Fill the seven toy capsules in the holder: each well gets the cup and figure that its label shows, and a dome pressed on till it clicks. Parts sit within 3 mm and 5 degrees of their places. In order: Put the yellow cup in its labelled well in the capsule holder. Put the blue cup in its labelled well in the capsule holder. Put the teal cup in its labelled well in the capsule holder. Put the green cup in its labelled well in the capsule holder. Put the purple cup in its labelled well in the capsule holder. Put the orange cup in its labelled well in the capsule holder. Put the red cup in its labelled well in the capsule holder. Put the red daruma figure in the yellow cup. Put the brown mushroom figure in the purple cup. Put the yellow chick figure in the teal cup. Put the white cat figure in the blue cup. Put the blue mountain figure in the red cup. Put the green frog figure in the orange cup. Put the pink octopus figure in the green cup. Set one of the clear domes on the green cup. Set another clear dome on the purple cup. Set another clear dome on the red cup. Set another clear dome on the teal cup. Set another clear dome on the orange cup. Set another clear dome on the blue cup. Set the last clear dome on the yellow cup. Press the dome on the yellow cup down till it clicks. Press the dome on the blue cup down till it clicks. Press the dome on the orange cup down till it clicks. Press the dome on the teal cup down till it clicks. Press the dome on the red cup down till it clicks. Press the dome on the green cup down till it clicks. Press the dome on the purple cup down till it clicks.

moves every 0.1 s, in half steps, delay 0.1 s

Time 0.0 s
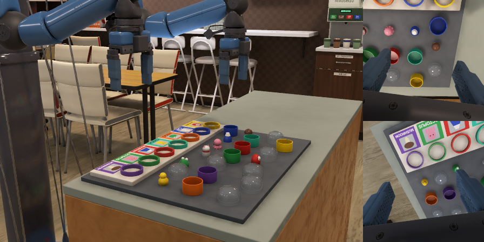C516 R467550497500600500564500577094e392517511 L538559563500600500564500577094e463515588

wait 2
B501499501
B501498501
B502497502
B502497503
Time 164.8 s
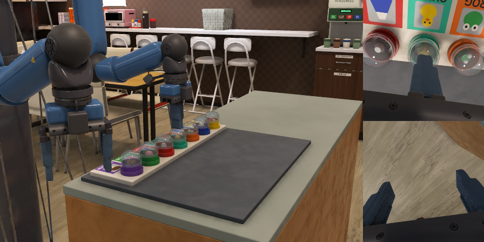C516 R450577424500600500593500538094e391544471 L494589537503600499555499583000e428550579

hold
hold
L499510502
L498494499
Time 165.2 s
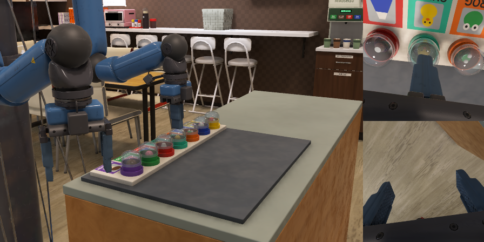C516 R450577424500600500593500538094e391544471 L494589536503600499555499583000e428550579

L491486482
L481484464
L467490447
L462498437
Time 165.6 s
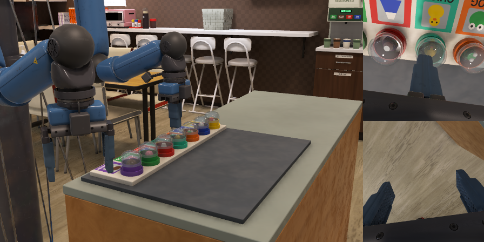C516 R451577424500600500593500538094e391544471 L492587532502600499555500583000e429550579

L468506445
L477514461
L490520480
L498520495
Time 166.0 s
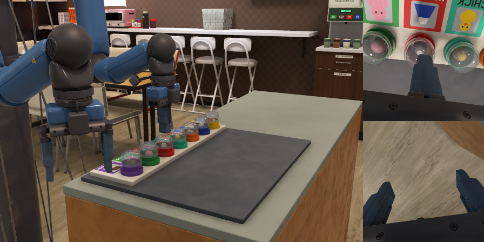C516 R450577424500600500593500538094e391544471 L485588521502600499555499583000e430550576

L499522502
L499526502
hold
R505502498500500500500
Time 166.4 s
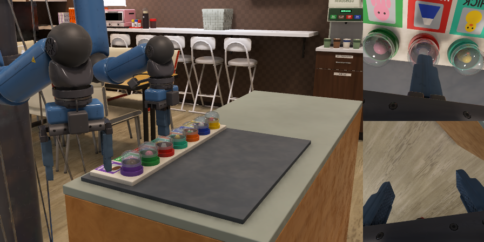C516 R450577424500600500593500538094e391544471 L485589520503600498555500583000e430550576

R505502498
hold
L499524502
L499510502
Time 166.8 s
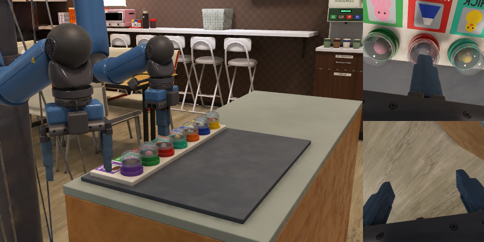C516 R450577424500600500593500538094e391544471 L485589520503600499555500583000e430550576

L499494497
L491486482
L480484466
L467490449
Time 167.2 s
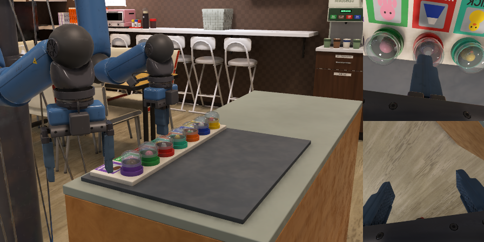C516 R450577424500600500593500538094e391544471 L483587517502600499555500583000e430550576

L460498438
L466506444
L476514458
L488520479
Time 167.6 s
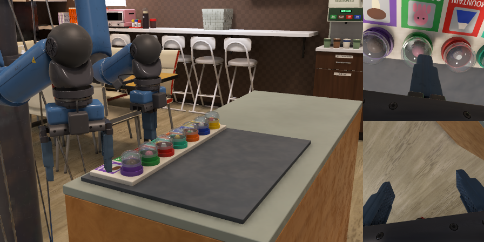C516 R450577424500600500593500538094e391544471 L476587505502600499555499583000e432549571

L498520495
L499522502
L499528504
hold
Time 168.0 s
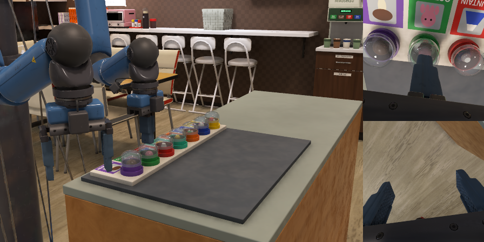C516 R450577424500600500593500538094e391544471 L475589504503600499555500583000e432549570

hold
hold
hold
L499510502
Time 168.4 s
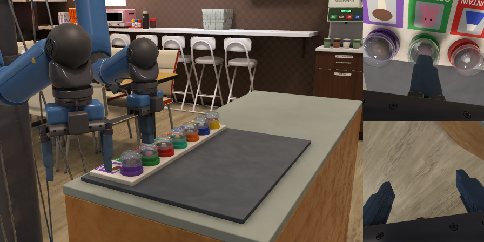C516 R450577424500600500593500538094e391544471 L475589504503600499555500583000e432549570

L498494499
L491486482
L481484464
L467490449
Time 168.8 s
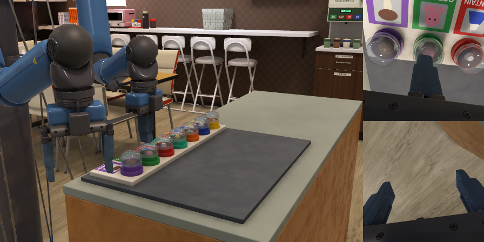C516 R450577424500600500593500538094e391544471 L474587501502600499555500583000e433549569

L462498438
L468506445
L477514461
L488518479
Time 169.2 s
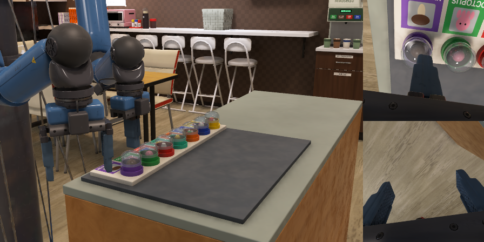C516 R450577424500600500593500538094e391544471 L466587489502600499555499583000e434547561

L498520495
L499522502
L499526502
L500526500
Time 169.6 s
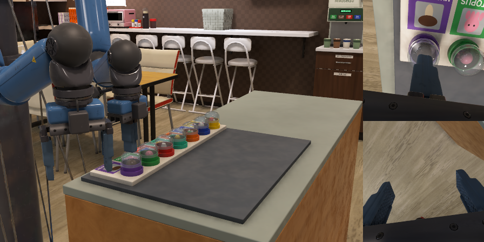C516 R450577424500600500593500538094e391544471 L465589487502600499555500583000e434547560

hold
hold
L499526502
L499524502
L499508502
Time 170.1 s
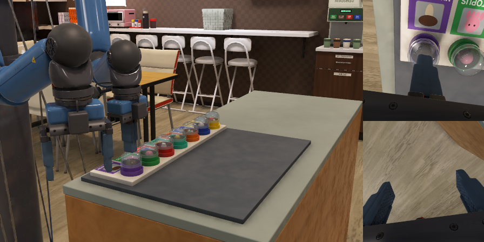C516 R450577424500600500593500538094e391544471 L465589487503600499555500583000e434547560

L500488500500500500540
L506468494494500492540
L514450490490500486540
L526444486491500489540
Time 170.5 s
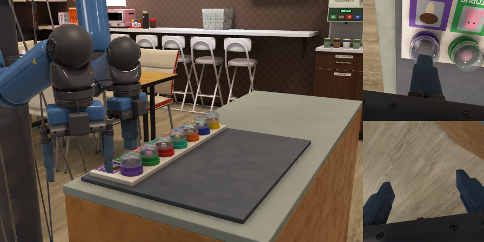C516 R450577423500600500593500538094e391544471 L466585486505600497555500583000e434547560

L535444478492500491540
L535456478496500494540
L527472482498500495540
L517486489499500497538
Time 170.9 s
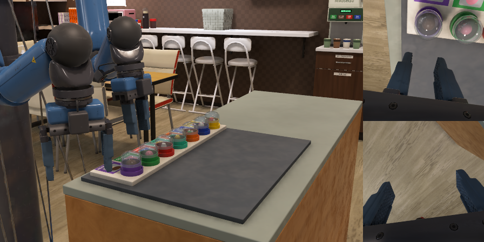C516 R450577424500600500593500538094e391544471 L472574482512599492555500583042e436546555

hold
hold
hold
hold
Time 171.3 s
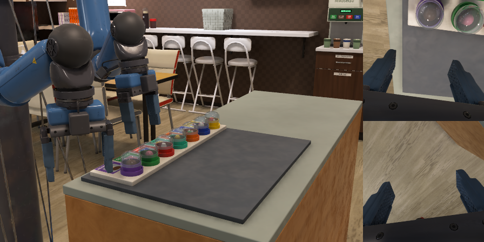C516 R450577424500600500593500538094e391544471 L474572481513599491555500583080e437545554

hold
L500502500
hold
hold
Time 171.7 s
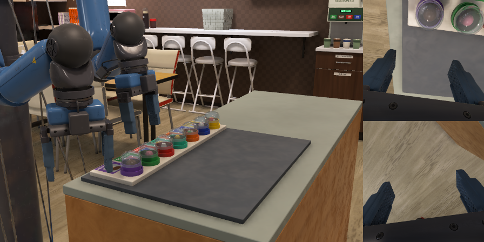C516 R450577424500600500593500538094e391544471 L474572481513599491555500583080e437545554

L498500499
hold
L500500500
hold
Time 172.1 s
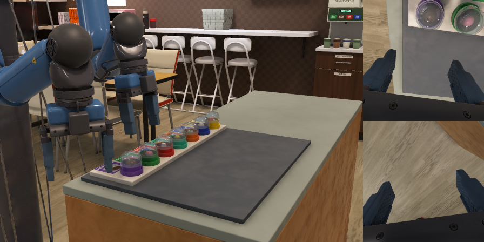C516 R450577424500600500593500538094e391544471 L474572481513599491555500583080e437545554

hold
hold
hold
hold
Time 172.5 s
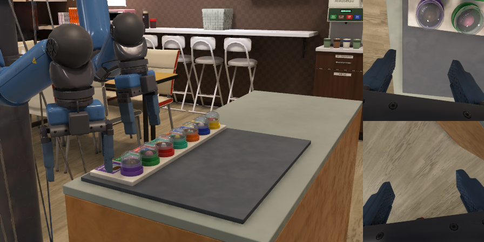C516 R450577424500600500593500538094e391544471 L474573481513599491555500583080e437545554

hold
hold
hold
hold
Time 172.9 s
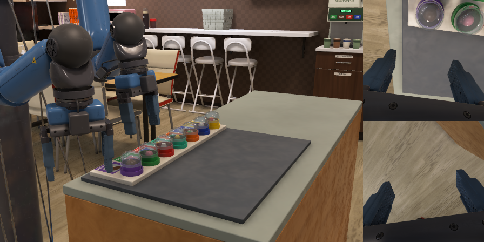C516 R450577424500600500593500538094e391544471 L474573481513599491555500583080e437545554

done
